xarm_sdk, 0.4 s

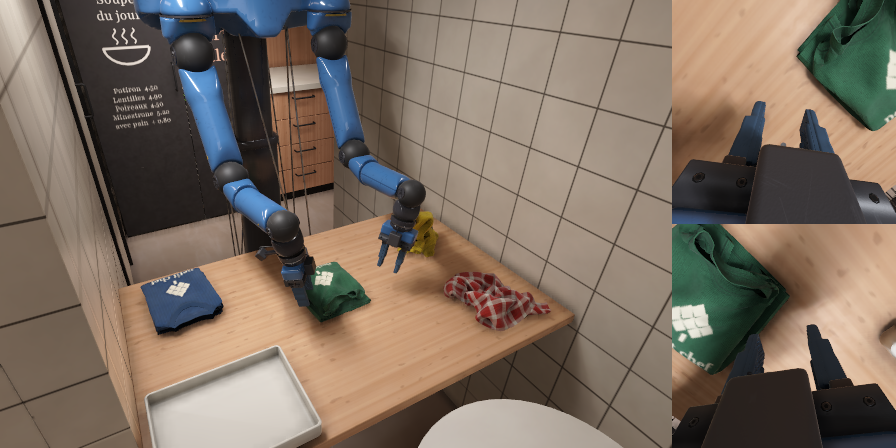R 593 -121 98, 3 21 -98, 82 -57 -10, 48. L 590 146 99, 1 -24 -97, -81 -57 14, 40. Base. Camera 1377 -459 829, -75 41 -52, 47 88 1
right.set_servo_cartesian([593.4, -121.0, 98.2, -174.1, -10.8, 54.2])
right.set_gripper_position(438)
left.set_servo_cartesian([590.3, 146.2, 99.0, 172.1, -11.6, -53.6])
left.set_gripper_position(361)
base.move(0.0, 0.0, 0.0)

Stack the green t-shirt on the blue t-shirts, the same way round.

right.set_servo_cartesian([590.7, -117.6, 92.4, -167.5, -10.1, 39.7])
left.set_servo_cartesian([586.9, 135.8, 92.2, 164.8, -11.2, -38.8])
